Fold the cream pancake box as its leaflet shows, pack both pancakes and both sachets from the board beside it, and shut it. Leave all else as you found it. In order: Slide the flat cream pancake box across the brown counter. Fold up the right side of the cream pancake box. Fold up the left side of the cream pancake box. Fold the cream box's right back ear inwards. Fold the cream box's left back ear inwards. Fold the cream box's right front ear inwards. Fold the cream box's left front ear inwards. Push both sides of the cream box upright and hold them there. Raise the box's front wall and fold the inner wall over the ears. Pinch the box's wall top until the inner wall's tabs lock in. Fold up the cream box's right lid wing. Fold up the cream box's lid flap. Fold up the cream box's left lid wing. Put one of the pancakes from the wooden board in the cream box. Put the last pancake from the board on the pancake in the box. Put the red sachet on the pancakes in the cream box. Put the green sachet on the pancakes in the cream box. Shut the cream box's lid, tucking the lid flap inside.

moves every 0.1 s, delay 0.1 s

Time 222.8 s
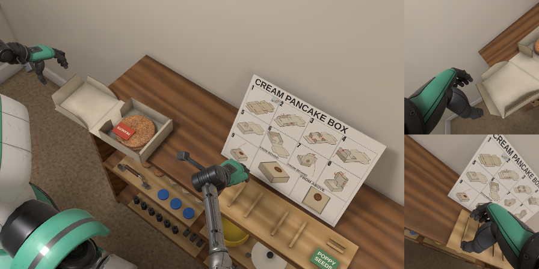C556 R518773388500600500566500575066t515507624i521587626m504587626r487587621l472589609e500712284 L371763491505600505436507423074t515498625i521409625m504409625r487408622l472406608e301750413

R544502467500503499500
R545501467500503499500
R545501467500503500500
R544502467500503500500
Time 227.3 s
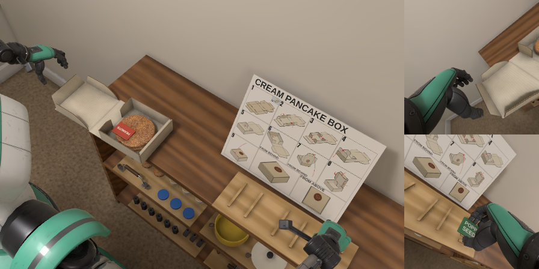C556 R570770348501600500562500578040t516518624i521574625m504573625r487573622l472570610e495706273 L371763491505600505436507423074t515498625i521409625m504409625r487408622l472406608e301749413

R459499533
R459500533500499500500
R459500533500499500500
R458500533500499501500
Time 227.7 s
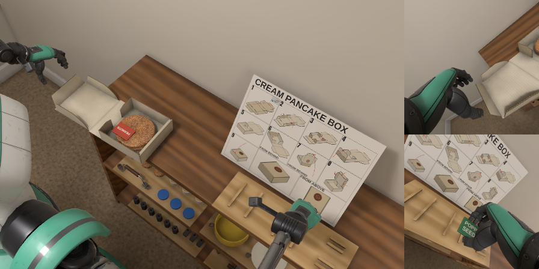C556 R553770362501600500561500579040t516518624i521574625m504573625r487573622l472570610e495705272 L371763491505600505436507423074t515498625i521409625m504409625r487408622l472406608e301749413

R458500533500499501500
R459500533
R459500533500499501500
R458500533500498501500
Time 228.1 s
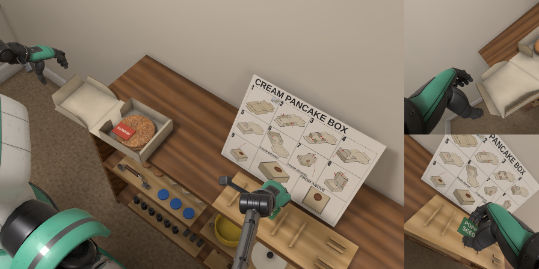C556 R535770377500600500560500580040t516518624i521574625m504573625r487573622l472570610e497708276 L371763491505600505436507423074t515498625i521409625m504409625r487408622l472406608e301749413

R458500532e508507519
R458500532500499500500e508508522
R459499533e508510525
R458500533500499500500e508511530
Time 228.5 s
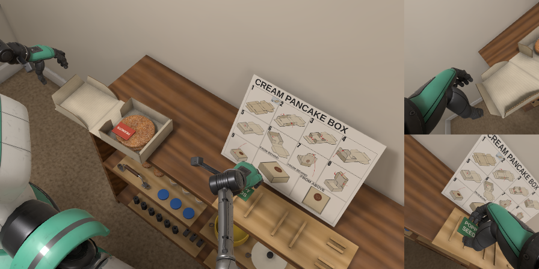C556 R519770389500600500559500581040t516518624i521574625m504573625r487573622l472570610e500711283 L371762491505600505436507423074t515498625i521409625m504409625r487408622l472406608e301749413

R458500533
R459500533500499500500
R459500533
R458500532500499500500
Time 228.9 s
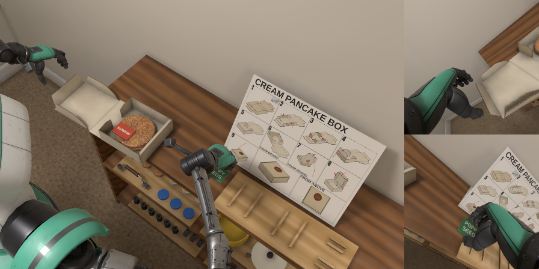C556 R502770404500600500558500581040t516518624i521574625m504573625r487573622l472570610e503716297 L371763491505600505436507423074t515498625i521409625m504409625r487408622l472406608e301750413

R458499532e499510542
R458499533500499500500e496508544
R459500533e493509545
R459500532501499500500e490509544
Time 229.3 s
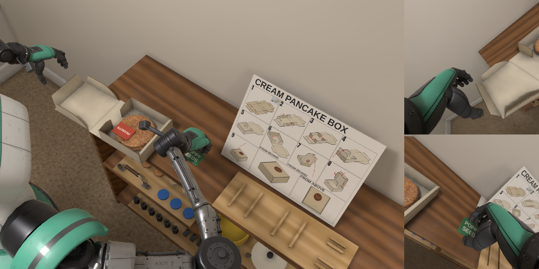C556 R482770420500600500557500582040t516518624i521574625m504573625r487573622l472570610e502722320 L371763491505600505436507423074t515498625i521409625m504409625r487408622l472406608e301749413

R459501533e487507544
R459500534500499500500
R460502534500499500500
R461504535
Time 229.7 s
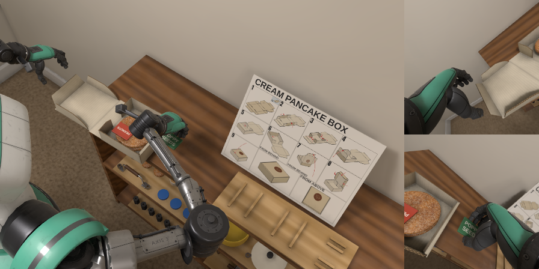C556 R465770435500600500556500583040t516518624i521574625m504573625r487572622l472570610e495725340 L371763491505600505436507423074t515498625i521409625m504409625r487408622l472406608e301749413

R462505536
R463505536e470501540
R466505534
R471504530t500511498i500495499r500498499
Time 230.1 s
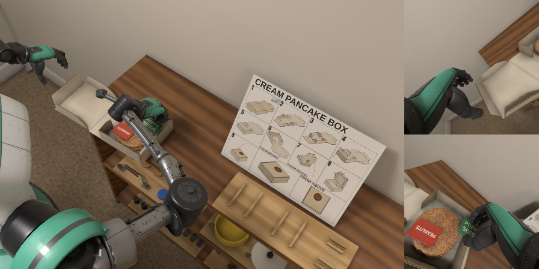C556 R449773450500600500556500583040t516518624i521574625m504573625r487572622l472570610e482726357 L371763491505600505436507423074t515498625i521409625m504409625r487408622l472406608e301749413

R482503517
hold
R501500500
hold
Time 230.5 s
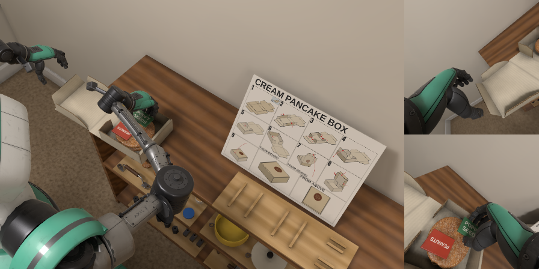C556 R444774455500600500556500583040t516518624i521574625m504573625r487572621l472570610e477727362 L371763491505600505436507423074t515498625i521409625m504409625r487408622l472406608e301749413

R501502500
R500516500
R501530500
R501531499
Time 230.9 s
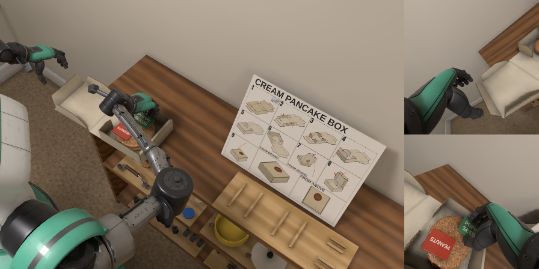C556 R445780455500600500556500583040t516518624i521574625m504573625r487572621l472570610e477730361 L371763491505600505436507423074t515498625i521409625m504409625r487408622l472406608e301749413

R501524499e498507499
R500513500
hold
hold
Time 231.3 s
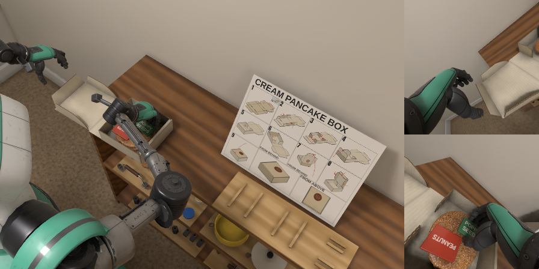C556 R445787455500600500556500583040t516518624i521574625m504573625r487572621l472570610e476732361 L371763491505600505436507423074t515498625i521409625m504409625r487408622l472406608e301750413

hold
hold
hold
hold
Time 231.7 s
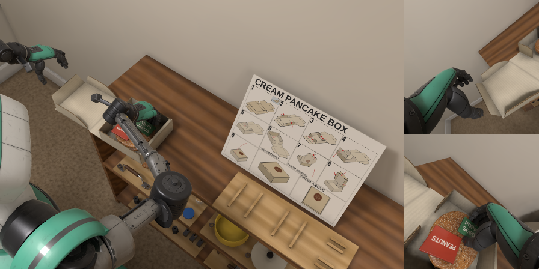C556 R445787455500600500556500583040t516518624i521574625m504573625r487572621l472570610e476732361 L371763491505600505436507423074t515498625i521409625m504409625r487408622l472406608e301750413

hold
Rt499509499i500496500r501500500
R500498500t500504500i500498500m500498500r501500500
Rt500499500i500501500m500501500r499500500
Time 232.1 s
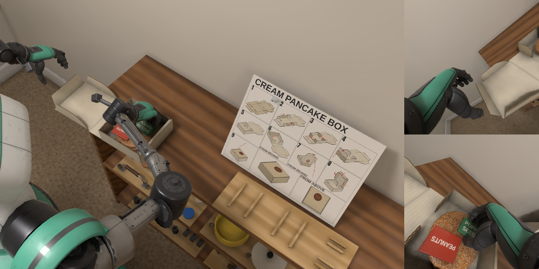C556 R445787455500600500556500583041t516518624i521574625m504573626r488572621l472570610e476732361 L371763491505600505436507423074t515498625i521409625m504409625r487408622l472406608e301750413

R500496500t500499500m500501500r499501500l500501500
R500491499t500499500i500502500m500502500r500502500l500503500
R500484499t500498500i500502500m500502500r500503500l500504500
R500475499t500496500i500504500m500505500r500505500l500506500
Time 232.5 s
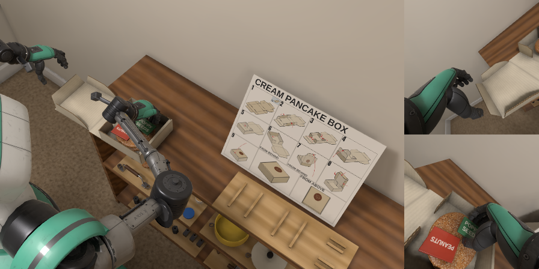C556 R445783455500600501556500583046t516515625i521576625m504576626r487574621l472573610e477730361 L371763491505600505436507423074t515498625i521409625m504409625r487408622l472406608e301750413

R502468498500499500500t500491500i500509500m500510500r500512500l500515500
R507469491501494500500i500509500m500510500r500512500l500515499
R511477483502489499500e525490480
R516486477503485499500i500503500e530493470
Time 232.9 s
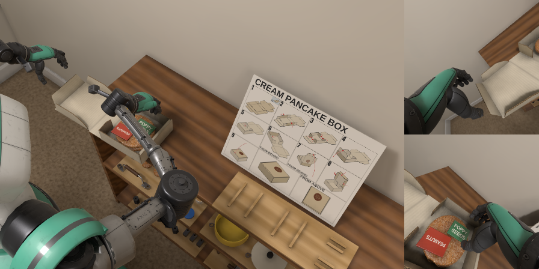C556 R447772452500600502551498586063t515507625i521585625m504586626r487586621l472588609e480727359 L371763491505600505436507423074t515498625i521409625m504409625r487408622l472406608e301750413

R518494474503483500500e530497463
R519499473503482500500e529498458
R519500472504481499500
R520500472504481499500
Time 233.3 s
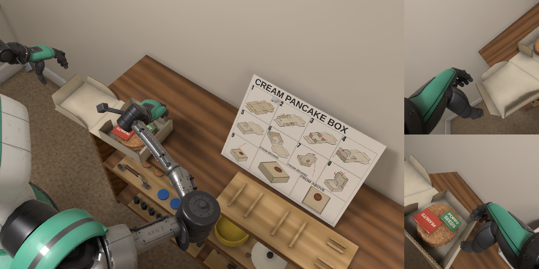C556 R455769440501600508524492597066t515506625i521587625m504587626r487587621l472590609e495725339 L371763491505600505436507423074t515498625i521409625m504409625r487408622l472406608e301749413

R520499472504482500500
R520499472504482500500
R520499472503482500500
R520499472503482500500
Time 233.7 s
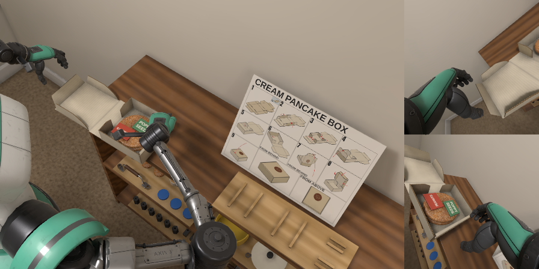C556 R463769428499599514497486599066t515506625i521587625m504587626r487587621l472590609e502722320 L371763491505600505436507423074t515498625i521409625m504409625r487408622l472406608e301750413

R519500475503483500500
R512500485502490500500
R505500495501497500500
R500500500
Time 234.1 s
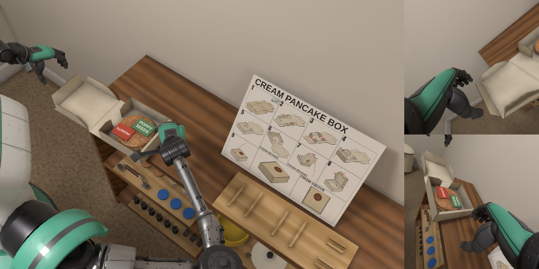C556 R468769421497598518481482597066t515506625i521587625m504587626r487587621l472590609e503719309 L371763491505600505436507423074t515498625i521409625m504409625r487408622l472406608e301749413

hold
hold
Rt516507501i501510499m500504500r500501500
Rt543532494i502527493m500515500r500511500l499503499
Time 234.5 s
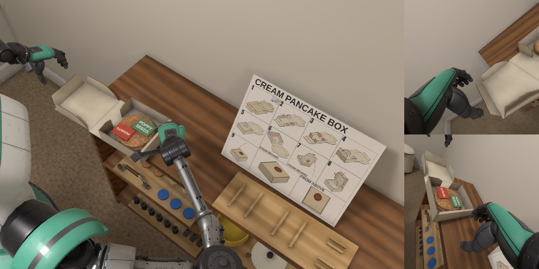C556 R468769421497598517481482597066t520508625i521589625m504588626r487587621l472590609e503719310 L371763491505600505436507423074t515498625i521409625m504409625r487408622l472406608e301749413

Rt553556477i504543482m500539495r499526498l496508497
Rt535572460i504538479m501555481r497543486l492520489
Rt499567456i503527480m501546477r496538483l490525482
Rt485542471i502512489m501520487l492522482
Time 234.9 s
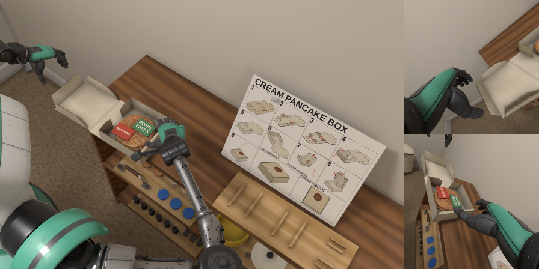C556 R468769421497598517481482597042t573583588i526637604m504645610r484631610l465610598e503719310 L371763491505600505436507423074t515498625i521409625m504409625r487408622l472406608e301749413

Rt487518488i501506494m500505495r499510492l497508493
Rt493504499i501498502m500491507r499505495l499503497
Rt494494509i502491509m500447520r501477513l501491507
Rt489486515i502478518m501402497r505422512l505458516
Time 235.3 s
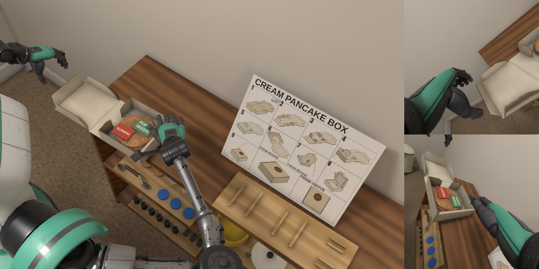C556 R468769421497598517481482597025t558601577i527640600m504642611r483640603l461619590e503719310 L371763491505600505436507423074t515498625i521409625m504409625r487408622l472406608e301749413

Rt481481515i502474518m501408454r507401472l514425495
Rt480484511m499451440r505432444l515432461
Rt486490505i500489505r502478448l519469452
Rt494497500
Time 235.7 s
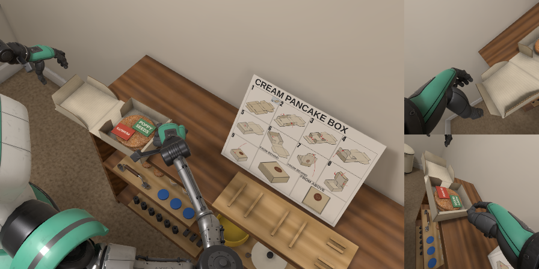C556 R468769421497598517481482597000t535580595i529612620m505540568r490538566l479537565e503719310 L371763491505600505436507423074t515498625i521409625m504409625r487408622l472406608e301749413

Rt499498500m500500496r500500493l499500490
Rl500500498 Li500499500
Rt500498500m500500499l501500498 Lt517492501i501491498m500496501r500499500
Lt545467494i502473491m500481501r499490499l499497499
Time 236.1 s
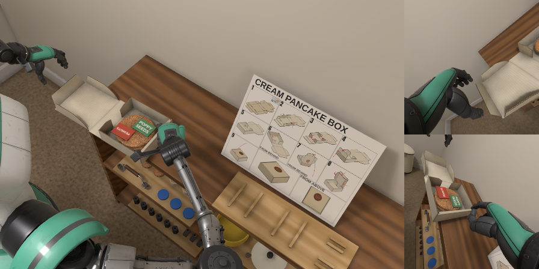C556 R468769421497598517481482597000t534578595i529610621m505540564r490538559l478537555e503719310 L371763491505600505436507423074t519496625i521406625m504408625r487408622l472406608e301749413

Rl500500499 Lt555441477i504464485m500458492r498476496l496491496
Rt499500500 Lt535425459i504465480m500451482r496460485l492480487
Lt497430456i503476481m500465481r497464482l490476481
Lt483456471i502487488r498480487l492482483
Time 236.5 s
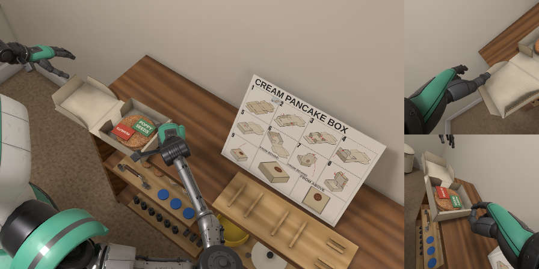C556 R468769421497598517481482597000t533578594i529610621m505540564r490538559l478537554e503719310 L371763491505600505436507423050t577428595i525367607m504360614r484373613l466392600e301749413

Lt486482488i501495496m500492493r499490491l496491490
Lt493497500i501503504m500505504r499496496l498496495
Lt495507510i501514513m501552522r501524515l500504503
Lt489514515i502519515m501599501r505579513l505542515
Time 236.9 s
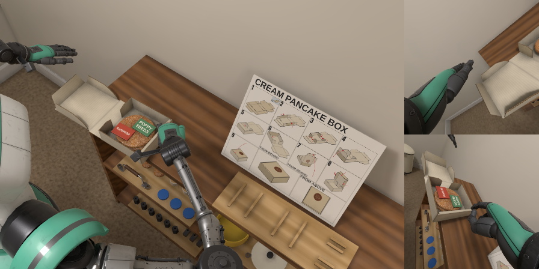C556 R468769421497598517481482597000t532578594i529610621m505540564r490538559l478537554e503719310 L371763491505600505436507423020t557400579i527364605m504367618r483364606l461383592e301749413

Lt481519515i502522515m501594456r507600473l514576493
Lt478515510i501518510m501553442r505569443l516570459
Lt485507503i500512506r502522448l517531451
Lt494503500m500501489l505504472
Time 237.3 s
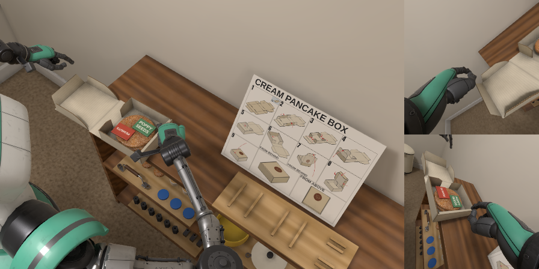C556 R468769421497598517481482597000t532578594i529610621m505540564r490538559l478537554e503719310 L371763491505600505436507423000t534419595i529388621m505461571r490463566l479463564e301749413

Lt499503500m500500494l500500493
R500502500500498500500 L498501500500501500500t501503501m500499495l500500498
R504511500503493501500e500499498 L489505501502506497500r500500499l500500498
R507520501505488502500 L478511502504512494500t500501500
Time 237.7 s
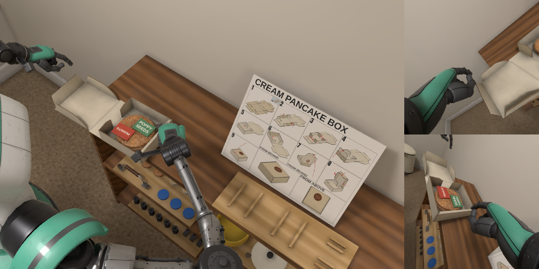C556 R468770421496598518479482596000t532578594i529610621m505540564r490538559l478537554e503719310 L370763491505600506435508425000t533421594i529390621m505460565r490462559l478463556e301750413

R510524501507485503500 L472514502505514492500
R510526502507485503500 L472514502506515492500
R510526503507485503500 L473513502506515492500
R507525504507486503500 L473514502505515492500
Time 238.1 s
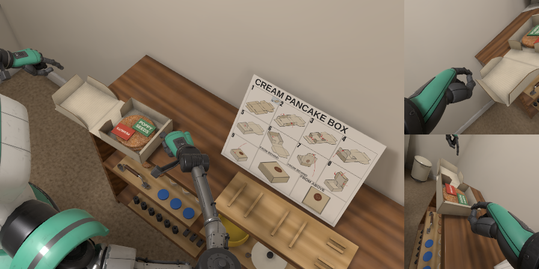C556 R473782422486596526458471586000t532578594i529610621m505540564r490538559l478537554e502724309 L358769492520597511421523443000t533422594i529390621m505460564r490462559l478463555e299754402

R500522505505491502500 L473514503505515492500
R494519506503496500500 L473514503505515493500
R492515506 L475515503505515493500
R492510505 L478517503505515493500
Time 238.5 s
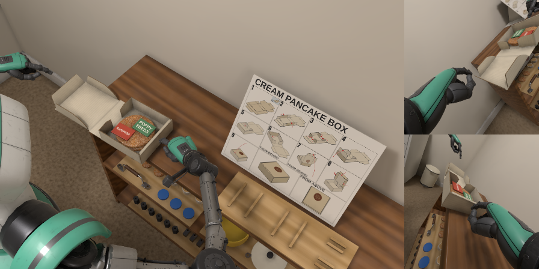C556 R471790425482594529451466580000t532578594i529610621m505540564r490538559l478537554e499731312 L347775494534593511414536464000t533422594i529390621m505460564r490462559l478463555e300756402

R495505503 L484522504505513492500
L491529505505512491500
L503538506504510491500
L513544507502508491500
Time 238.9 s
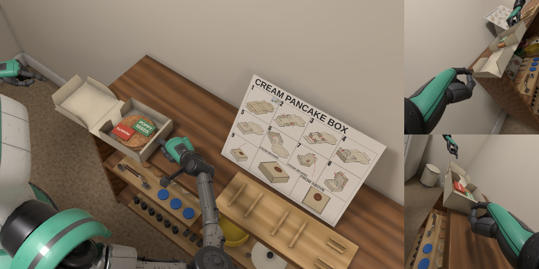C556 R470791426483594530451466580000t532578594i529610621m505540564r490538559l478537554e499732313 L344787496549587510415550483000t533422594i529390621m505460564r490462559l478463555e306757408

L520546504501506493500
L522543499502504495500
L521538493501502497500
L519531490
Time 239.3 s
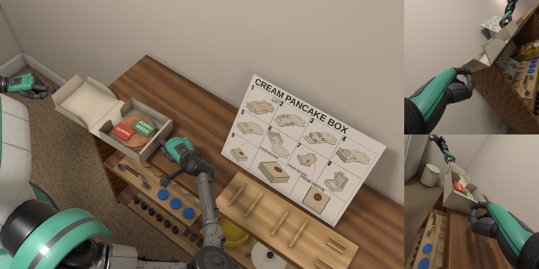C556 R470791426483594529451466580000t532578594i529610621m505540564r490538559l478537554e499732313 L352806496557582507419558489000t533422594i529390621m505460564r490462559l478463555e315759415

L516524490
L512517492
L510507493
R500500500 L509496494
